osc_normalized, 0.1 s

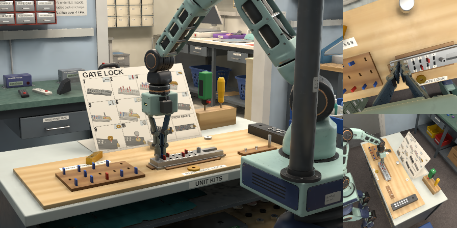R 436 209 935, -1 0 -100, 0 -100 0, 4. Base. Camera -841 912 1395, 84 -49 -23, -50 -86 0

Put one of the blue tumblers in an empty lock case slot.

[0.000, 0.000, 0.000, 0.000, 0.000, 0.000, 0.73, 0.000, 0.000, 0.000]
